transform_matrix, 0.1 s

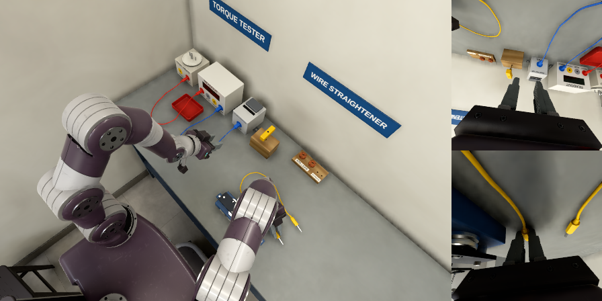R 459 -148 18, -11 -58 -81, 98 -19 0, 14. L 471 213 219, 74 1 -67, -1 100 0, 32. Base. Camera 181 -131 996, 34 33 -88, 74 -67 3
right matrix: 0.153 0.982 -0.111 0.459 0.792 -0.190 -0.581 -0.148 -0.591 0.001 -0.807 0.018; gripper: 0.014
left matrix: -0.673 -0.013 0.739 0.471 -0.011 1.000 0.007 0.213 -0.739 -0.004 -0.673 0.219; gripper: 0.032
base: 0.000 0.000 0.000

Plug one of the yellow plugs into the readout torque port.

right matrix: 0.146 0.983 -0.107 0.459 0.793 -0.181 -0.582 -0.149 -0.591 0.001 -0.806 0.027; gripper: 0.000
left matrix: -0.673 -0.013 0.740 0.471 -0.011 1.000 0.007 0.213 -0.740 -0.004 -0.673 0.219
